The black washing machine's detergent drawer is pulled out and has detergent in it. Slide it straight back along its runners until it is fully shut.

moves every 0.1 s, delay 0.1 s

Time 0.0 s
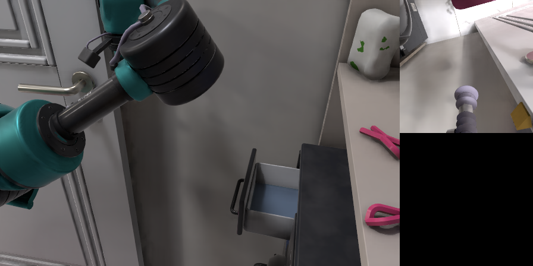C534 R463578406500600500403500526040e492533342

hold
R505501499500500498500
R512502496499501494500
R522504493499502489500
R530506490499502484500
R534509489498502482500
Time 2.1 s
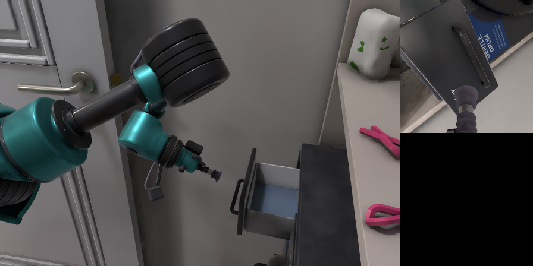C534 R509618385590541484465588532040e495544358

R502509497500500496500
R500504498500500499500
R500501499
hold
hold
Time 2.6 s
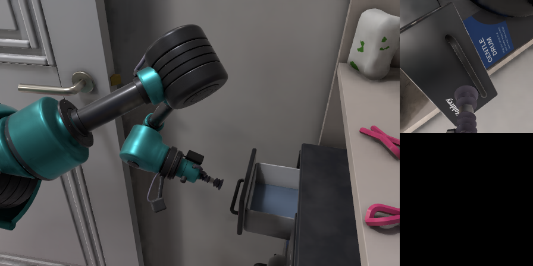C534 R510621384591538484469589532040e495546361

R505499499
R513498497
R519497495
R522497494
R519499494
R514500496e503501489
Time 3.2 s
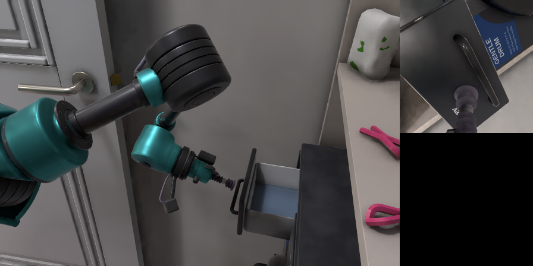C534 R518620381591538484468589532040e496544354

R511500497
R511499497
R514500496
R519500495
R521500494
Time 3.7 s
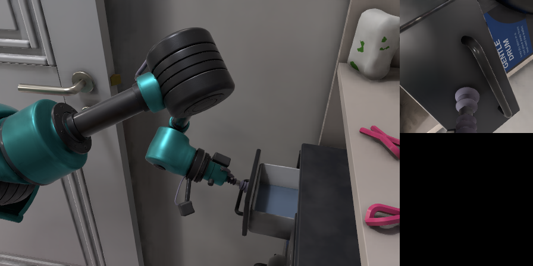C534 R526620379591538484468589532040e496544350

R521500494
R520500495
R520500495
R517500495
R514500496
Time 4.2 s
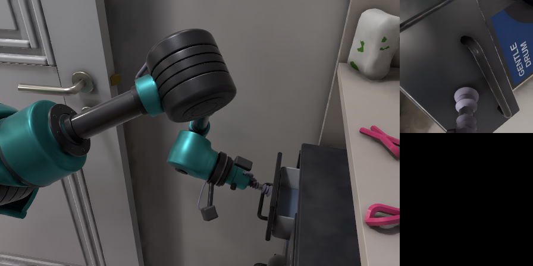C534 R537620377591538484469589532040e497543346

R512500497
R509500498
R507500498
hold
R503500499
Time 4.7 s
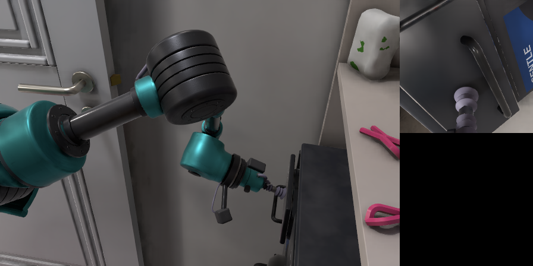C534 R542620375591538484469589532040e497543345

hold
R502500500
R502500499
R503500499
R503500499
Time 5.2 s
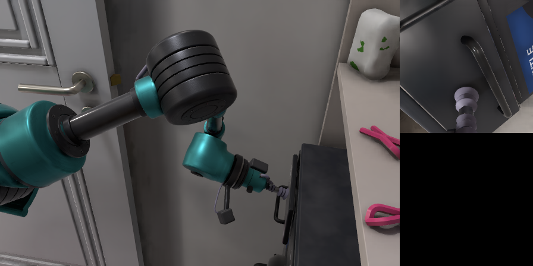C534 R542620375591538484468589532040e497543345

hold
R503500499
R504500499
R505500499
R505500499
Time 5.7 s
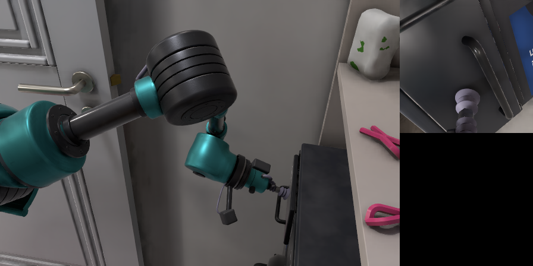C534 R544620375591538484468589532040e497543345

Re501502496
hold
hold
R501500499
R494500501
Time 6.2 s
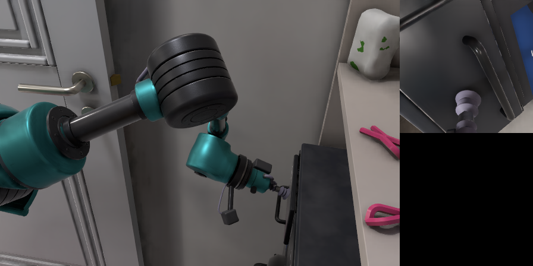C534 R544620375591538484469589532040e497543344

R485500504
R473498507
R463495510
R459492511
R461491510e497498512
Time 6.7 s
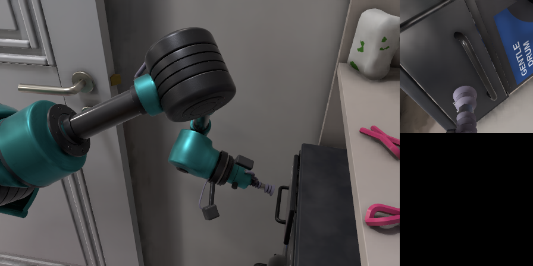C534 R531618378591538484468589532040e496541348

R468492508e498499510
R478494506e498499508
R489496503
hold
hold
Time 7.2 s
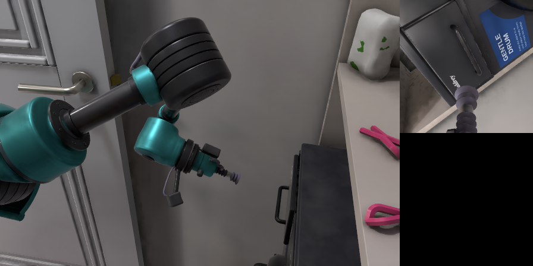C534 R518615381591538484468589532040e495541351

hold
hold
hold
hold
hold
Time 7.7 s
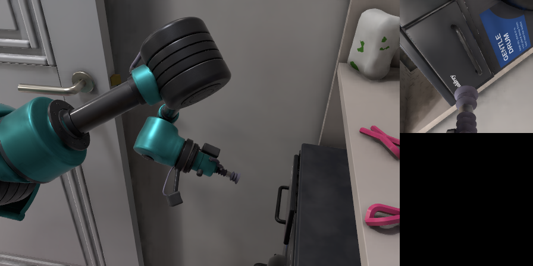C534 R518615381591538484468589532040e495541351

hold
hold
hold
hold
hold
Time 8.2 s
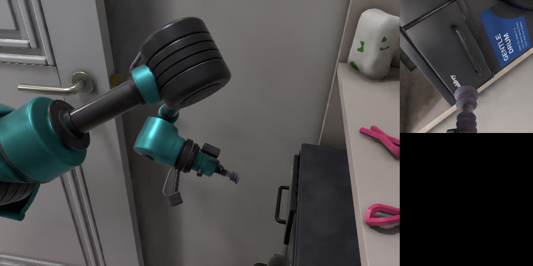C534 R518615381591538484468589532040e495541351

done
